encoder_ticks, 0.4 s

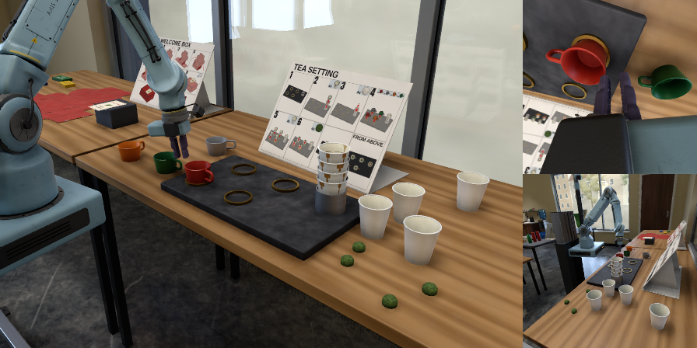R joints -13 37 -34 131 40 21 101, 435 -115 71, 4 -13 -99, -28 95 -14, 13. Torso joints 528. Base. Camera -364 -899 505, 76 51 -41, 56 -83 -1
1898,2467,1665,3539,2503,2286,3197,13,528,0,0,2048

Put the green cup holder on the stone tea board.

1815,2451,1738,3535,2448,2285,3123,24,528,0,0,2048
